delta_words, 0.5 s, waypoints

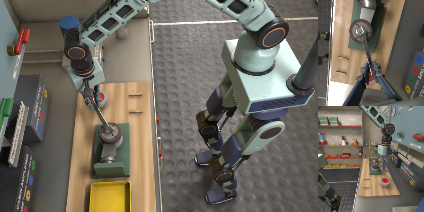R -216 894 627, 1 100 1, -87 1 -50, 12. Base. Camera 1010, 0 82 57, 100 0 0

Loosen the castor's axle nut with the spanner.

R left 4 up 2 away 4 tipaway 0 close 11 B500500500
